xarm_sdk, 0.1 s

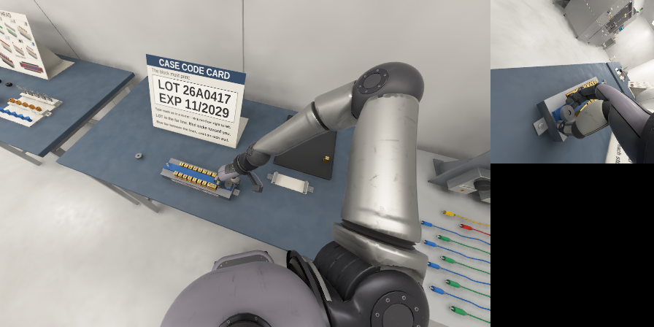R 390 -2 58, 0 0 -100, 17 99 0, 33, tips 12 16 104, 20 62 105, 5 62 105, -8 33 56. Base. Head -10 59. Camera 118 -14 646, 51 -9 -86, -18 -98 0
arm.set_servo_cartesian([390.2, -2.3, 58.4, 180.0, -0.2, 170.2])
arm.set_gripper_position(348)
arm.move_thumb(12.0, 16.4, 104.0)
arm.move_index(20.4, 62.2, 105.5)
arm.move_middle(5.0, 61.8, 105.0)
arm.move_ring(-8.2, 33.5, 55.6)
base.move(0.0, 0.0, 0.0)
head.move(-10.4, 58.8)

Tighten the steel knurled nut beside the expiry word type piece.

arm.set_servo_cartesian([392.1, -3.7, 58.7, 180.2, -0.3, 202.9])
arm.set_gripper_position(347)
arm.move_thumb(12.2, 16.7, 104.0)
arm.move_index(20.4, 62.3, 105.4)
arm.move_middle(5.0, 61.9, 105.0)
arm.move_ring(-8.2, 33.4, 55.7)
base.move(0.2, 0.0, 0.0)
